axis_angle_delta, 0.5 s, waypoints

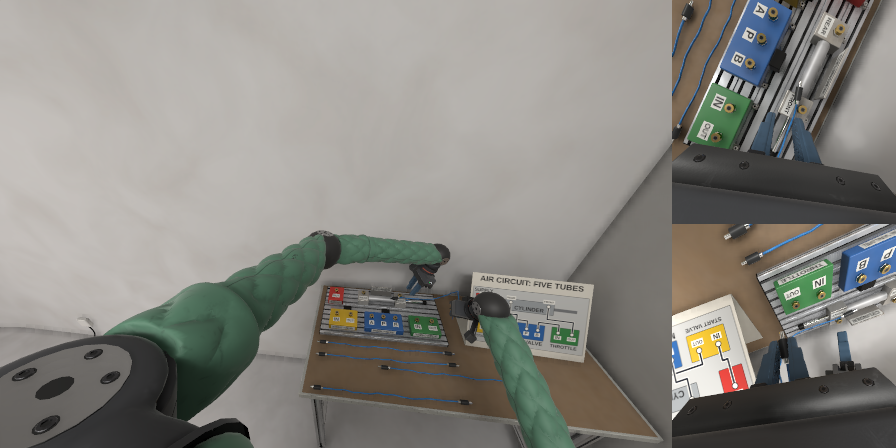R 813 -70 188, 45 26 -86, -32 94 12, 12. L 897 106 134, -22 29 -93, 80 60 0, 25. Base. Camera 145 45 908, 73 43 -53, 50 -86 -1

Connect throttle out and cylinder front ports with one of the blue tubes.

right position: 0.0 -0.1 -0.1; gripper: 0.0
left position: -0.8 3.7 -3.2; rotation: 0.81 0.55 -0.21 16.5
base: 0.0 0.0 0.0
